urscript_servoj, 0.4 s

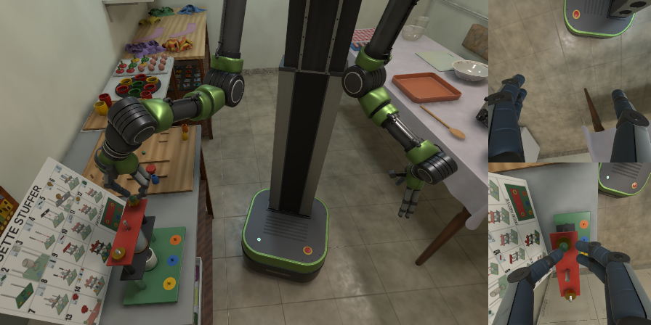R joints 15 13 98 -32 -87 -129, 544 -402 266, -1 1 -100, -32 95 1, 18, tips 0 -18 145, 12 17 146, -12 17 146. L joints 47 -18 90 -28 -100 -45, 171 390 24, 0 0 -100, -100 0 0, 126, tips 0 75 145, 12 -74 147, -12 -74 147. Torso joints 816. Base. Camera 896 3 809, -68 -19 -70, -26 97 -2
servoj([0.2562, 0.2304, 1.7112, -0.5642, -1.5261, -2.2456]) # right
rq_move(219) # right
set_thumb([0.000, -0.018, 0.145]) # right
set_index([0.012, 0.017, 0.146]) # right
set_middle([-0.012, 0.017, 0.146]) # right
servoj([0.8167, -0.3155, 1.5704, -0.4923, -1.7528, -0.7797]) # left
rq_move(0) # left
set_thumb([0.000, 0.075, 0.145]) # left
set_index([0.012, -0.074, 0.147]) # left
set_middle([-0.012, -0.074, 0.147]) # left
set_torso([0.816])
set_base([0.000, 0.000, 0.0000])

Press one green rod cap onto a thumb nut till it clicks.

servoj([0.2391, 0.2178, 1.7285, -0.5750, -1.5351, -2.2347]) # right
set_index([0.012, 0.016, 0.146]) # right
set_middle([-0.012, 0.016, 0.146]) # right
set_base([0.000, 0.000, 0.0003])
